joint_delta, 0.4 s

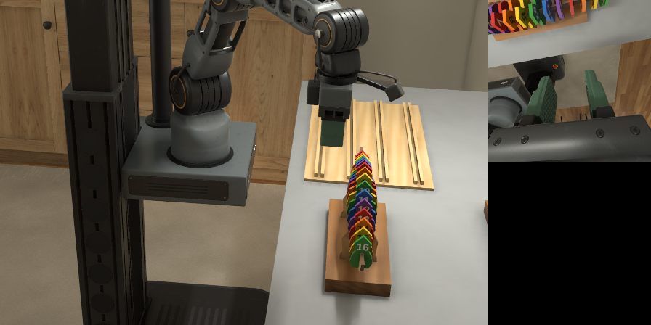R joints 54 23 72 0 85 -52, 350 -402 297, 0 0 -100, -3 -100 0, 39. Torso joints 397. Base. Camera 299 -1675 888, -7 89 -46, 100 9 2

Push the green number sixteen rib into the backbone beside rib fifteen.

R502485507504510498551
